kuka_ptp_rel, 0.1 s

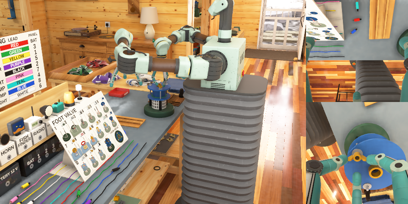R joints 98 41 -100 121 -117 100 -85, 418 -168 991, 0 0 -100, 70 -72 0, 37, tips 0 -28 146, 24 14 146, -20 11 145. L joints 96 30 -81 95 -129 128 -40, 512 136 1083, 0 0 -100, 48 -88 0, 142, tips 0 88 144, 76 -44 143, -76 -44 143. Torso joints 399. Base. Camera -229 1597 1601, 35 -86 -36, -93 -37 -1

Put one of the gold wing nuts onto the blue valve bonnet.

R: GRIP(21.9)
